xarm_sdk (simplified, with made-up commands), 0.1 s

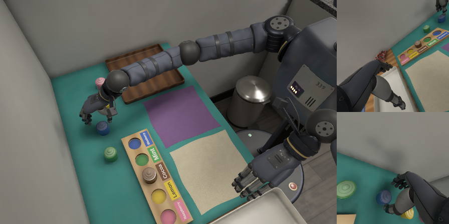R 769 -323 79, 0 0 -100, 92 -39 0, 60, tips 15 9 125, 21 84 125, 4 84 125, -12 85 122, -27 87 109. L 456 142 219, 0 0 -100, -100 0 0, 96, tips 15 12 123, 21 -106 124, 4 -106 125, -13 -107 122, -28 -104 102. Base. Camera 768 231 837, -27 -50 -82, -88 47 0
right.set_servo_cartesian([768.6, -322.7, 78.7, -179.8, -0.2, 66.9])
right.set_gripper_position(528)
right.move_thumb(14.7, 9.5, 124.5)
right.move_index(21.1, 84.2, 125.2)
right.move_middle(3.6, 84.0, 125.2)
right.move_ring(-12.5, 84.7, 121.7)
right.move_little(-27.2, 86.9, 109.5)
left.set_servo_cartesian([456.3, 142.2, 218.6, 180.0, 0.0, -90.0])
left.set_gripper_position(850)
left.move_thumb(15.1, 12.0, 123.1)
left.move_index(21.1, -105.7, 124.2)
left.move_middle(4.0, -106.2, 125.3)
left.move_ring(-12.5, -106.9, 121.6)
left.move_little(-28.1, -104.4, 102.2)
base.move(0.0, 0.0, 0.0)

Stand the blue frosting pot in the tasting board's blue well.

right.set_servo_cartesian([768.7, -322.5, 74.7, -179.8, -0.2, 66.9])
right.move_thumb(14.8, 9.8, 124.5)
right.move_index(21.0, 84.4, 125.2)
right.move_middle(3.7, 84.2, 125.2)
right.move_ring(-12.5, 84.9, 121.7)
right.move_little(-27.1, 86.9, 109.5)
left.set_servo_cartesian([456.2, 142.2, 218.7, 180.0, 0.0, -90.0])
